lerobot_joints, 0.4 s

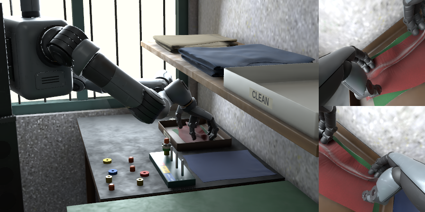R joints 38 35 -57 87 15 -71 79, 644 -143 32, 0 1 -100, 95 -32 -1, 43, tips 17 17 123, 26 77 125, 6 76 124, -15 76 121. L joints 44 13 -45 64 23 -55 30, 690 11 31, -1 0 -100, -95 33 1, 43, tips 17 -17 123, 26 -77 124, 6 -77 124, -15 -77 121. Torso joints 633. Base. Camera -483 -1568 633, 53 81 -26, 84 -55 -1
{"right_j1.pos": 38.3, "right_j2.pos": 35.0, "right_j3.pos": -56.9, "right_j4.pos": 86.7, "right_j5.pos": 15.4, "right_j6.pos": -71.1, "right_j7.pos": 78.6, "right_grip.pos": 45, "right_thumb_x.pos": 16.9, "right_thumb_y.pos": 16.9, "right_thumb_z.pos": 123.3, "right_index_x.pos": 26.2, "right_index_y.pos": 76.6, "right_index_z.pos": 124.6, "right_middle_x.pos": 5.6, "right_middle_y.pos": 76.4, "right_middle_z.pos": 124.2, "right_ring_x.pos": -15.2, "right_ring_y.pos": 76.5, "right_ring_z.pos": 121.3, "left_j1.pos": 43.7, "left_j2.pos": 13.0, "left_j3.pos": -45.0, "left_j4.pos": 64.4, "left_j5.pos": 22.5, "left_j6.pos": -54.7, "left_j7.pos": 30.2, "left_grip.pos": 45, "left_thumb_x.pos": 17.0, "left_thumb_y.pos": -16.9, "left_thumb_z.pos": 123.3, "left_index_x.pos": 26.3, "left_index_y.pos": -76.9, "left_index_z.pos": 124.3, "left_middle_x.pos": 5.6, "left_middle_y.pos": -76.7, "left_middle_z.pos": 124.3, "left_ring_x.pos": -15.3, "left_ring_y.pos": -77.2, "left_ring_z.pos": 121.4, "t1.pos": 633.2, "forward.pos": 0.0, "left.pos": 0.0, "turn_left.pos": 0.0}

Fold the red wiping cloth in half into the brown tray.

{"right_j1.pos": 38.4, "right_j2.pos": 34.8, "right_j3.pos": -57.1, "right_j4.pos": 86.5, "right_j5.pos": 15.2, "right_j6.pos": -71.5, "right_j7.pos": 78.8, "right_grip.pos": 31, "right_thumb_x.pos": 16.9, "right_thumb_y.pos": 24.2, "right_thumb_z.pos": 123.4, "right_index_x.pos": 25.9, "right_index_y.pos": 68.0, "right_index_z.pos": 124.6, "right_middle_x.pos": 5.6, "right_middle_y.pos": 69.5, "right_middle_z.pos": 124.2, "right_ring_x.pos": -14.8, "right_ring_y.pos": 68.3, "right_ring_z.pos": 120.6, "left_j1.pos": 43.8, "left_j2.pos": 12.8, "left_j3.pos": -45.1, "left_j4.pos": 64.2, "left_j5.pos": 22.2, "left_j6.pos": -54.9, "left_j7.pos": 30.6, "left_grip.pos": 33, "left_thumb_x.pos": 17.0, "left_thumb_y.pos": -23.1, "left_thumb_z.pos": 123.3, "left_index_x.pos": 26.0, "left_index_y.pos": -70.1, "left_index_z.pos": 124.3, "left_middle_x.pos": 5.6, "left_middle_y.pos": -69.2, "left_middle_z.pos": 124.3, "left_ring_x.pos": -13.9, "left_ring_y.pos": -66.8, "left_ring_z.pos": 121.4, "t1.pos": 633.3, "forward.pos": -0.1, "left.pos": 0.0, "turn_left.pos": 0.0}
